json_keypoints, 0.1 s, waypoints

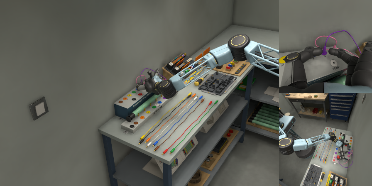R 1041 -110 135, 85 -46 -26, -44 -89 12, 17, tips 0 -21 157, 30 124 158, 0 19 160, -30 125 157. Base. Camera 141 1331 1099, 46 -71 -52, -86 -51 -7
{"arm": {"points": [938.6, -55.2, 165.8, 1048.9, -93.4, 132.5, 1032.7, -126.3, 137.1], "thumb": [0.0, -21.1, 157.5], "index": [30.3, 123.8, 157.9], "middle": [0.0, 19.2, 160.3], "ring": [-30.3, 124.7, 157.0]}, "base": [0.0, 0.0, 0.000]}

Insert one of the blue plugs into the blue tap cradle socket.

{"arm": {"points": [892.2, -17.6, 206.6, 997.8, -54.0, 159.1, 980.0, -86.2, 158.4], "thumb": [0.0, -21.0, 157.5], "index": [30.3, 125.2, 157.3], "middle": [0.0, 19.7, 159.9], "ring": [-30.3, 124.7, 157.5]}, "base": [-0.1, 0.0, 0.000]}
